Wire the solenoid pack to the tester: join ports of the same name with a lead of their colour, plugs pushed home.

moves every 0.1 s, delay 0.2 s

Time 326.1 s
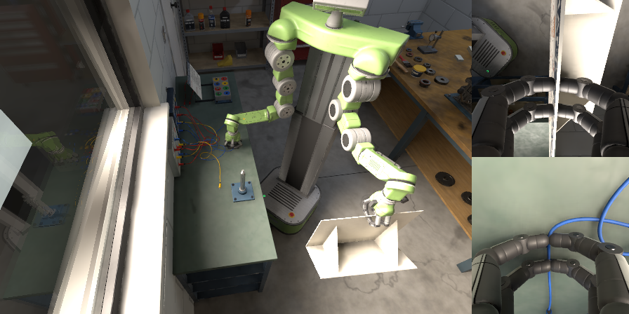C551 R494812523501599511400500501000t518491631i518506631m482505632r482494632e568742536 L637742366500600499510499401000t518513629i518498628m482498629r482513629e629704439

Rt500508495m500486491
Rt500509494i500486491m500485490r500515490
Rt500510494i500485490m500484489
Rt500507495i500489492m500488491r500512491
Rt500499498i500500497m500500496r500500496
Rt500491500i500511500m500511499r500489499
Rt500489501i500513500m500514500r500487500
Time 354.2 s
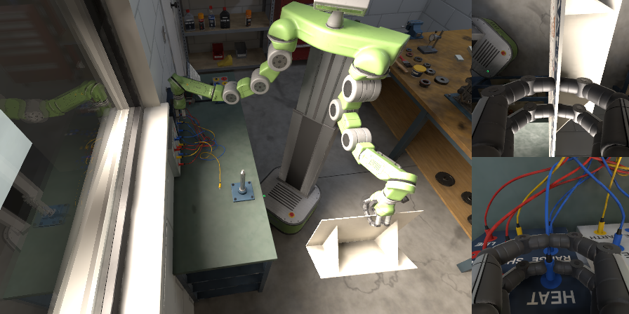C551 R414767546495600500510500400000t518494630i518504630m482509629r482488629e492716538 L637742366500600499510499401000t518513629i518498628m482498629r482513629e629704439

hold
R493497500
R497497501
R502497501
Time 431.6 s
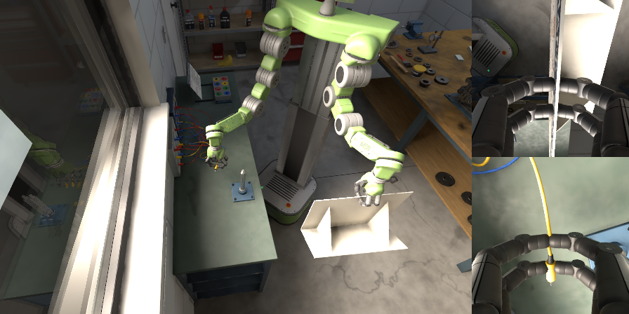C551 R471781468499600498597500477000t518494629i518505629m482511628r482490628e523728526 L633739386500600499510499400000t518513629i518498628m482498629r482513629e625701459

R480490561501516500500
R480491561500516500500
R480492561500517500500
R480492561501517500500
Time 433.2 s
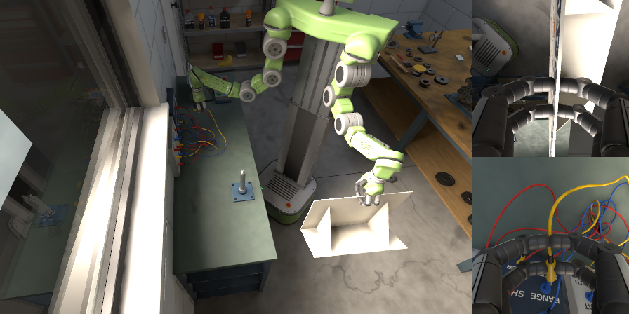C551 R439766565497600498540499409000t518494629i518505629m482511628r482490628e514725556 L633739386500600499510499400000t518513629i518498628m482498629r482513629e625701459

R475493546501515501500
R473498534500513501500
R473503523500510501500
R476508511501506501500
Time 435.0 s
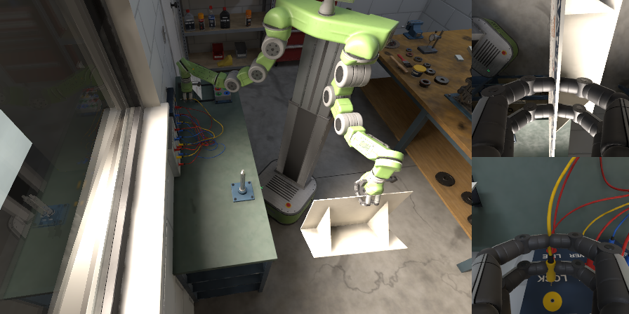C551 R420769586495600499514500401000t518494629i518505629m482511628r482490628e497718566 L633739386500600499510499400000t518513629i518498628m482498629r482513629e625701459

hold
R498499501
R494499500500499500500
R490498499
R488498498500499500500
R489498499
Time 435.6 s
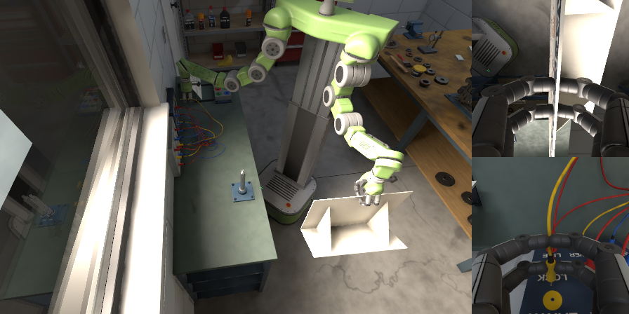C551 R419768586495600500514500401000t518494629i518505629m482511628r482490628e494717566 L633739386500600499510499400000t518513629i518498628m482498629r482513629e625701459

R492499499
R494499500
R495498500
R495498499
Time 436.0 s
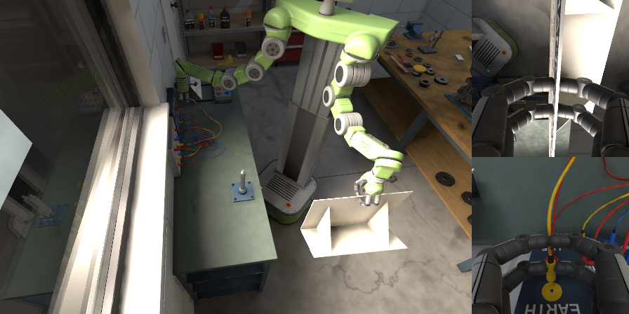C551 R414768586496600499515500401000t518494629i518505629m482511628r482490628e491714567 L632739386500600499510499400000t518513629i518498628m482498629r482513629e625701459

R495497499
R495497500
R495498500
R494497500
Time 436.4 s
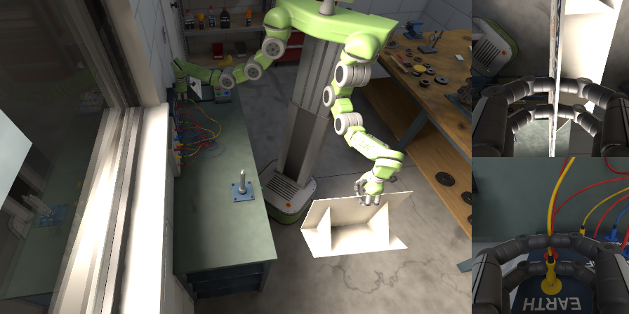C551 R412768585496600499515500401000t518494629i518505629m482511628r482490628e489712567 L633739386500600499510499400000t518513629i518498628m482498629r482513629e625701459

R494497500
R493498500
R492497500
R491497500
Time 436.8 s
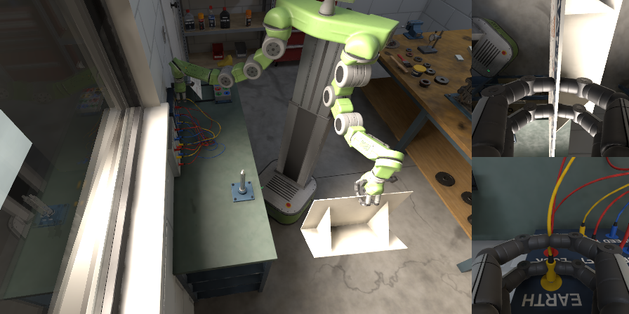C551 R410768585496600499515500401000t518494629i518505629m482511628r482490628e487711567 L633739386500600499510499400000t518513629i518498628m482498629r482513629e625701459

R490498500
R491497500
Rm500470477
hold
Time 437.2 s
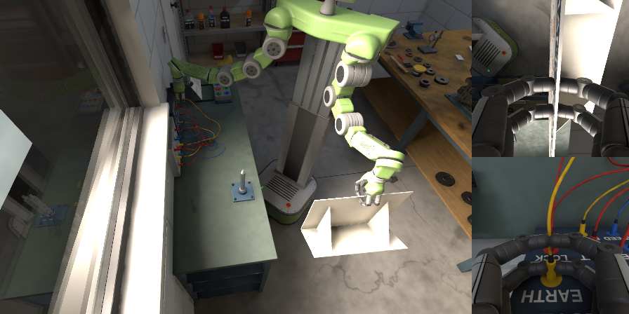C551 R409768585496600499515500401000t518494629i518505629m482511628r482490628e485709567 L633739386500600499510499400000t518513629i518498628m482498629r482513629e625701459

hold
R495498500
R500498501
R502498501r500529476
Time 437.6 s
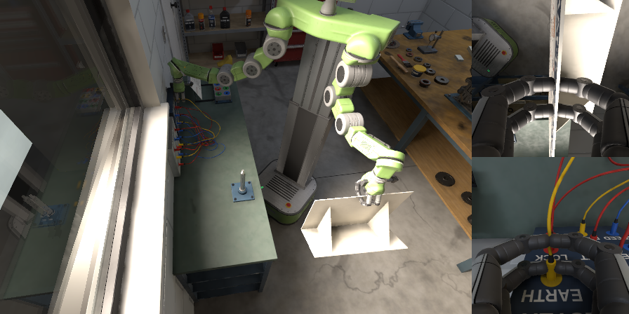C551 R409768585496600499515500401000t518494629i518505629m482511629r482490629e485709567 L633739386500600499510499400000t518513629i518498628m482498629r482513629e625701459

R502499501t500520484m500470476
hold
hold
Rr500529476
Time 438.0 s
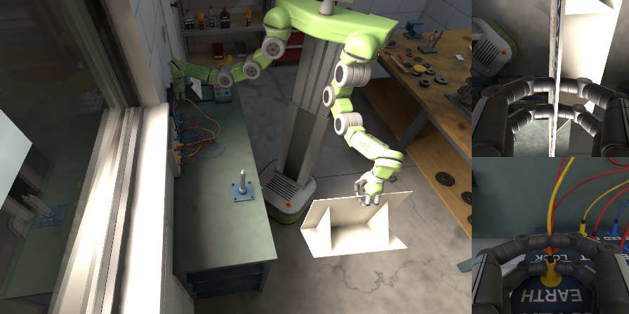C551 R409767585495600500515500401000t518494629i518505629m482511629r482490629e487710567 L632739386500600499510499400000t518513629i518498628m482498629r482513629e625701459

Rt500513490i500479483m500478484r500522484
Rt500499498i500498496m500494496r500506496
Rt500488502i500512501m500507501r500493501
Rt500487502i500516502m500509502r500491502
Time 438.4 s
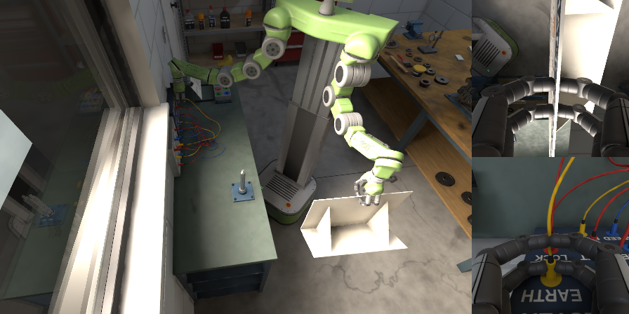C551 R409767585495600499515500401000t518493629i518505629m482511629r482489629e486710567 L633739386500600499510499400000t518513629i518498628m482498629r482513629e625701459

Rt500488502i500516502m500509502r500490501
Rt500496500i500507501m500505501r500495501
Ri500501500m500501500r500499500
Rt500502500
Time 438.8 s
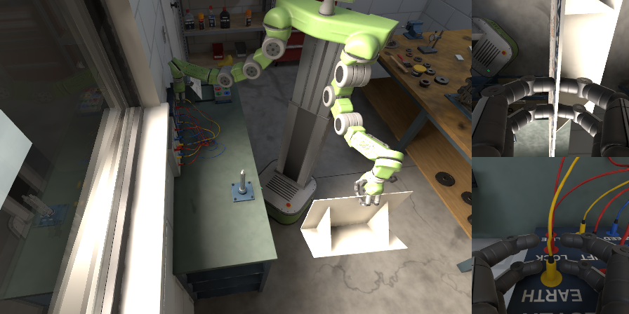C551 R409767585495600500515500401026t518479631i518521631m482520631r482480631e487710567 L633739386500600499510499400000t518513629i518498628m482498629r482513629e625701459

Rt500501500m500499500
Ri500499500
R502496501
R504493501
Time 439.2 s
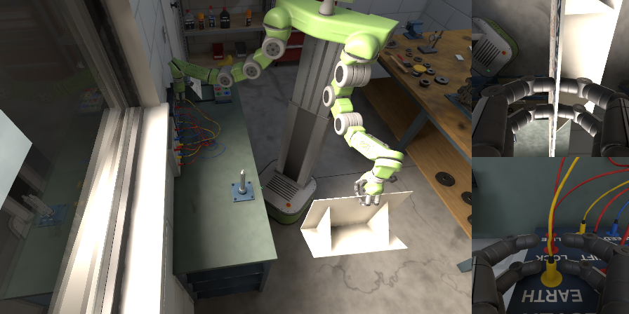C551 R409767585495600500515500401023t518481631i518520630m482520631r482480631e487710567 L633739386500600499510499400000t518513629i518498628m482498629r482513629e625701459

R509490502500498500500
R517488503500495499500
R528488504500489499500
R538491505500484498500
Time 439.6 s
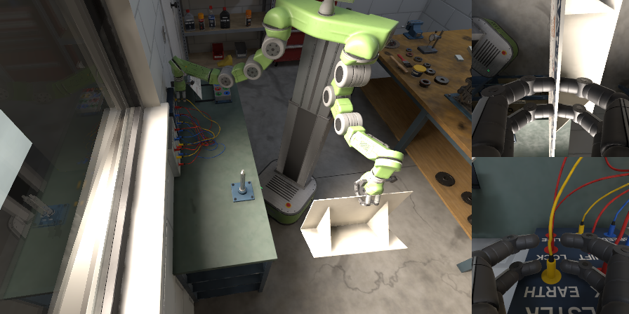C551 R412764585496600499518500402023t518481631i518519630m482519631r482480631e489712567 L632739386500600499510499400000t518513629i518498628m482498629r482513629e625701459

R543495506500482497500
R542498507501482497500
R533500505501485497500
R522501503500490498500
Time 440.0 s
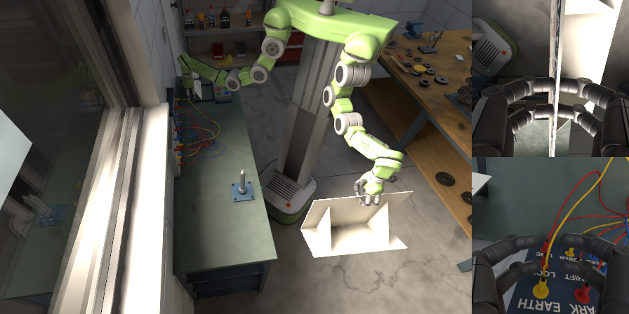C551 R428762588498600499540500408023t518481630i518519630m482519631r482481631e501718566 L633739386500600499510499400000t518513629i518498628m482498629r482513629e625701459

R511501502500495498500
hold
hold
hold
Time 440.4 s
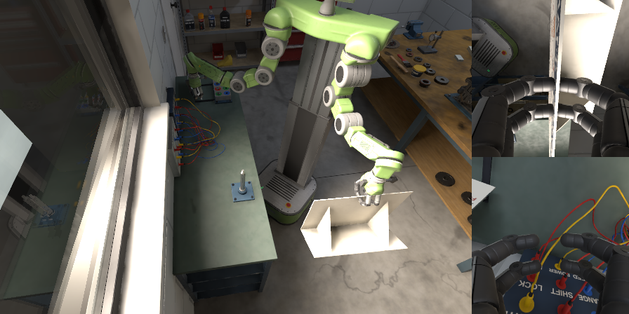C551 R434762588500600500549500413023t518481630i518519630m482519631r482481631e504719566 L633739386500600499510499400000t518513629i518498628m482498629r482513629e625701459

hold
B501502494
B503506483
B505511470
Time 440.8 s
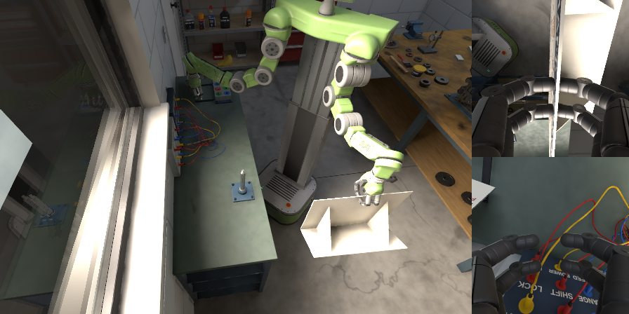C551 R434762589501600500548499412023t518481630i518519630m482519631r482481631e504719566 L632739386500600499510499400000t518513629i518498628m482498629r482513629e625701459

B506516458
B508520447
B510523437
B512525430
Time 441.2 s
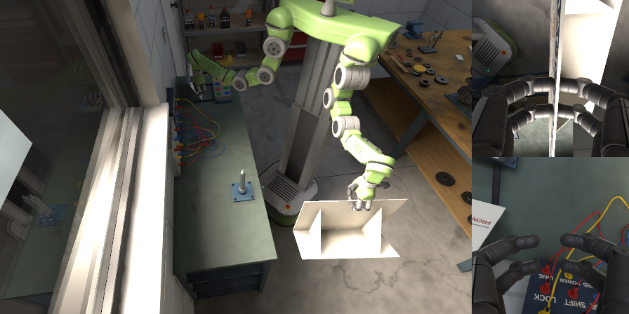C551 R446762603501600500536499407023t518481630i518519630m482519631r482481631e511719570 L615739376500600499496499400000t518513629i518498628m482498629r482513629e619701450

B513527424
B513528420
B513528418
B513528419
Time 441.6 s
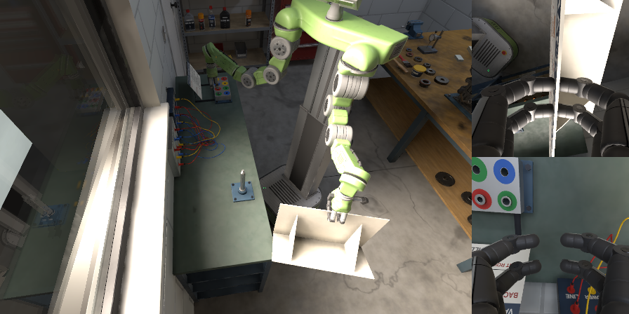C551 R466762621501600500518499402023t518481630i518519630m482519631r482481631e525719577 L589739365500600499477499403000t518513629i518498628m482498629r482513629e605701437

B513528422
B512527427
B511524433
B510521441
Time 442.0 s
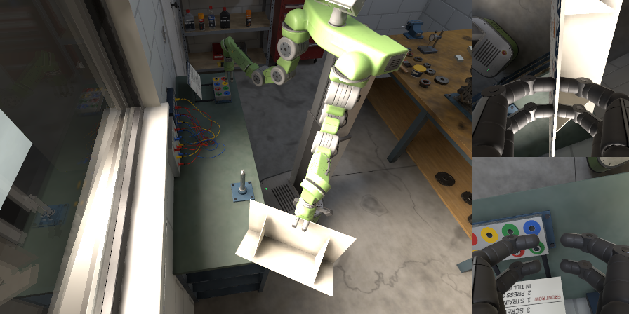C551 R493762636500600499495499400023t518481630i518519630m482519631r482481631e541719580 L556739360500600499456499410000t518513629i518498628m482498629r482513629e588701426

B508517451
B506514462
B504509474
B502505487
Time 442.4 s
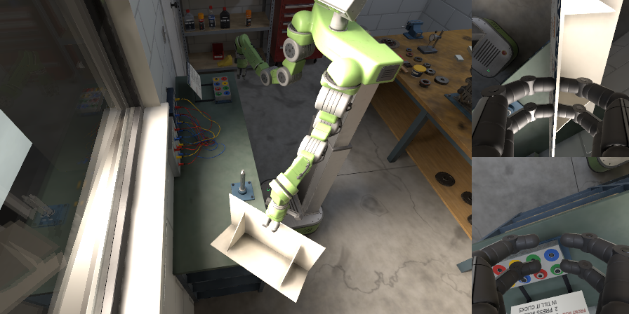C551 R513762643500600500481500402023t518481630i518519630m482519631r482481631e552719580 L534739360500600500443500418000t518513629i518498628m482498629r482513629e576701421

hold
hold
hold
hold
